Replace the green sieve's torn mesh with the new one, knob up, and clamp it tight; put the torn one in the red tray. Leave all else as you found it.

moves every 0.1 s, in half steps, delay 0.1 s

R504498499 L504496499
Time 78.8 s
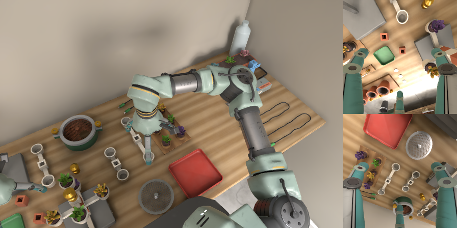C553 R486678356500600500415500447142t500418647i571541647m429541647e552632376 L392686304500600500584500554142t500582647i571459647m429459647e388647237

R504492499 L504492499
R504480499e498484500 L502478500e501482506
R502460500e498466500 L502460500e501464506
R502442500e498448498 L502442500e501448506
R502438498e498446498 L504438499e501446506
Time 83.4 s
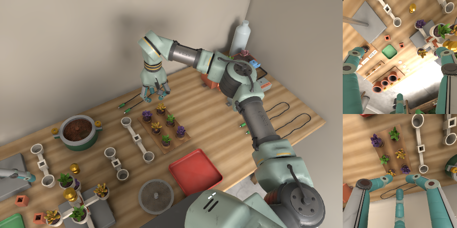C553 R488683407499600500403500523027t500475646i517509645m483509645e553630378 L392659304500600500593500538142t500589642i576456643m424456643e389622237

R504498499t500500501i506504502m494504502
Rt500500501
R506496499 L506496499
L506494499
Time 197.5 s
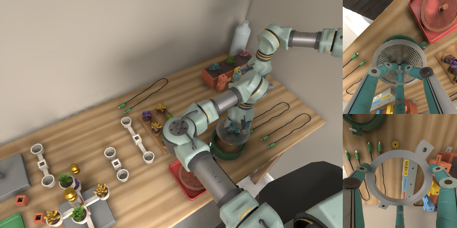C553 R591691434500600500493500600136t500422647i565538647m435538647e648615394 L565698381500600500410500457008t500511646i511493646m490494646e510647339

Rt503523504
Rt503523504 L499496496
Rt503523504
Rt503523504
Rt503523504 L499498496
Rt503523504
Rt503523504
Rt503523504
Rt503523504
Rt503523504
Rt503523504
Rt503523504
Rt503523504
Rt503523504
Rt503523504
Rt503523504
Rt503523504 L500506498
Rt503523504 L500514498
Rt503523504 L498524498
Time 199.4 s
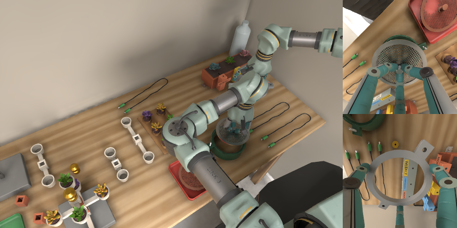C553 R591691434500600500493500600136t500422647i565538647m435538647e647615394 L565698381500600500410500457008t500511646i511493646m490494646e510648338

Rt503523504 L497526496
Rt503523504 L497526496
Rt503523504 L499526496
Rt503523504 L500526498
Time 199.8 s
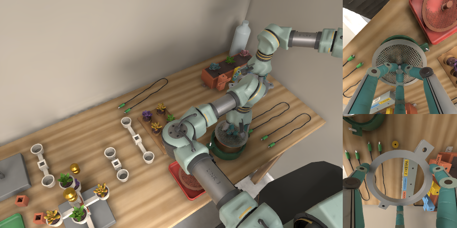C553 R591691434500600500493500600136t500422647i565538647m435538647e647615394 L565703381500600500410500457008t500511646i511493646m490494646e510651338

Rt503523504 L500528498
Rt503523504 L500528498
Rt503523504 L500528498
Rt503523504 L500526498
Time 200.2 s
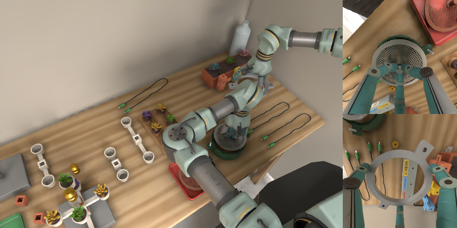C553 R591691434500600500493500600136t500422647i565538647m435538647e647615394 L565708381500600500410500457008t500511646i511493646m490494646e510655337

Rt503523504 L501526496
Rt503523504 L501524496
Rt503523504 L500520498
Rt503523504 L500512498
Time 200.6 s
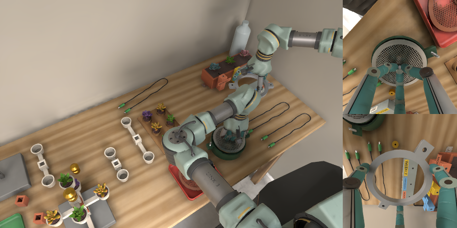C553 R591691434500600500493500600136t500422647i565538647m435538647e648615394 L565714381500600500410500457008t500511646i511493646m490494646e510658337

Rt503523504
Rt503523504
Rt503523504
Rt503523504
Rt503523504 Lt500489494i486508491m514509491
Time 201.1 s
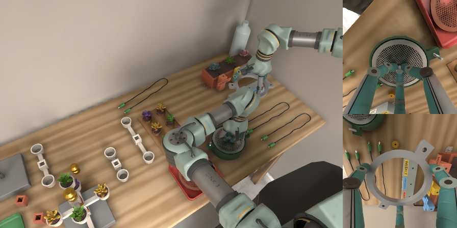C553 R591691434500600500493500600136t500422647i565538647m435538647e647615394 L565716381500600500410500457008t500511646i511493646m490494646e511659336

Rt503523504 Lt500496498i495503497m505503497
Rt503523504 Lt500501500i501500500m499500500
Rt503523504 Lt500502500i502499500m498499500
Rt503523504 Lt500503500i503498500m497498500
Rt503523504 Lt500504500i503498500m497498500
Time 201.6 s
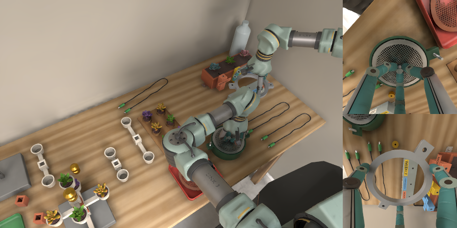C553 R591691434500600500493500600136t500422647i565538647m435538647e647615394 L564715381500600500410500457013t500514646i513492646m488493647e511659336

Rt503523504 L500496498t500512500i510494500m490494500
Rt503523504 L500486498i508496500
Rt503523504 L500470498
Rt503523504 L498442498
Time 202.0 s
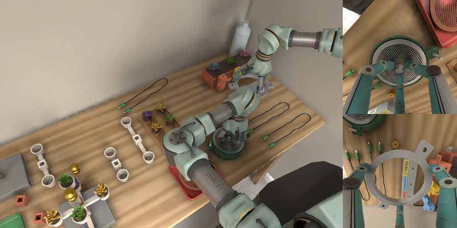C553 R591691434500600500493500600136t500422647i565538647m435538647e647615394 L564714381500600500410500457032t500524646i521488646m480488646e510659336

Rt503523504 L488420502500498500500
Rt503523504 L461414516500492500500
R499496494t503523504 L431424533500484500500
R495496485500498500500t503523504m520489503 L404452547500478500500
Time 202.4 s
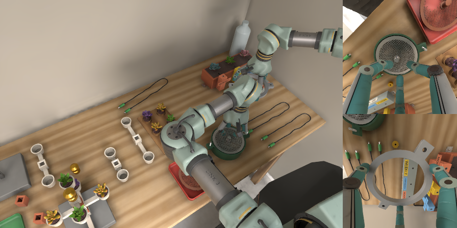C553 R591691434500600500493500600136t500422647i565538647m435538647e647615394 L561702383500600500411500455036t500526646i522487646m478487647e509651337

R485496468500496500500t503523504 L389476554500474500500
R474496444500492500500t503523504 L381494558500472500500
R463496422500488500500t503523504 L379496558500472502500
R453496402500484500500t503523504m520489504 L381496558502472502500
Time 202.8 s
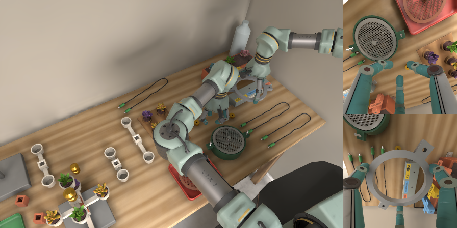C553 R588691429500600500491500600136t500422647i565538647m435538647e648614394 L542698394500600500419500441036t500526646i522487646m478487647e504645335

R446494389500482500500t503523504 L383496555502472502500
R442494381500482500500t503523504 L390502552502474502500
R442494381500482500500t503523504 L404510547500478502500
R442496381500482500500t503523504 L435520532500484502500
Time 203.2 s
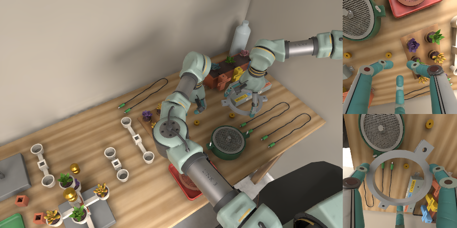C553 R578691410500600500480500598136t500422647i565538647m435538647e644610392 L522698404500600500430500429036t500526646i522487646m478487647e504643335

R445496383500482500500t503523504 L467528517
R448496390500484500500t503523504 L491522504
R453496402498484502500t503523504
R463496422498488500500t503523504
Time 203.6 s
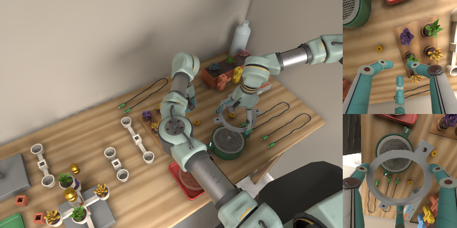C553 R568691391500600501470500595136t500422647i565538647m435538647e636608390 L515703408500600500434499425036t500526646i522487646m478487647e507644337

R474496444498492500500t503523504e467496487
R488496470500496500500t503523504
Rt503523504
Rt503523504
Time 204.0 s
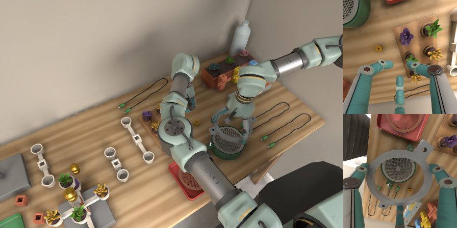C553 R563691382500600500465500594136t500422647i565538647m435538647e629607387 L515703408499600500434500425036t500526646i522487646m478487647e507644337

Rt503523504
Rt503523504
Rt503523504
Rt503523504
R504498497t503523504
R504500499t503523504
Rt503523504 L504496497
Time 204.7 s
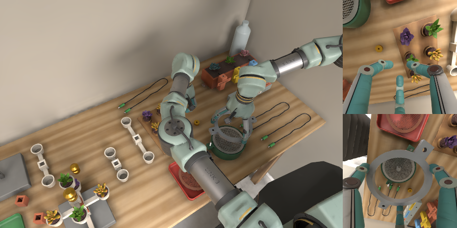C553 R563691382500600500465500594136t500422647i565538647m435538647e629606387 L515703408499600500434500425036t500526646i522487646m478487647e507644337

Rt503523504
Rt503523504
Rt503523504
Rt503523504
Rt503523504
Rt503523504
Rt503523504
Rt503523504
Rt503523504
Rt503523504
Rt503523504
Rt503523504
R504502497t503523504
R504510497t503523504
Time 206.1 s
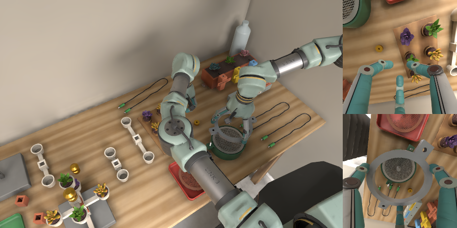C553 R563691382500600500465500594136t500422647i565538647m435538647e629607387 L515703408499600500434500425036t500526646i522487646m478487647e507644337

R505520497t503523504
R506526499t503523504
R506528499t503523504
R504528499t503523504
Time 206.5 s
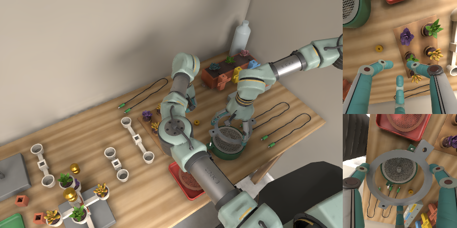C553 R564694382500600500465500594136t500422647i565538647m435538647e629609388 L515703408499600500434500425036t500526646i522487646m478487647e507644337

R505528497t503523504
R505528497t503523504
R506528499t503523504
R504530499t503523504
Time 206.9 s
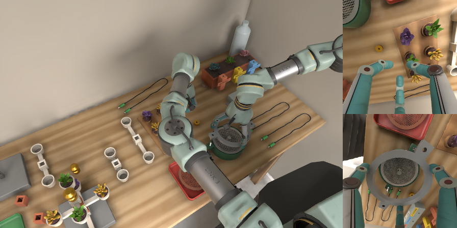C553 R564700382500600500465500594136t500422647i565538647m435538647e629612389 L515703408499600500434500425036t500526646i522487646m478487647e507644337

R504530499t503523504
R502530498t503523504
R502528498t503523504
R502528498t503523504
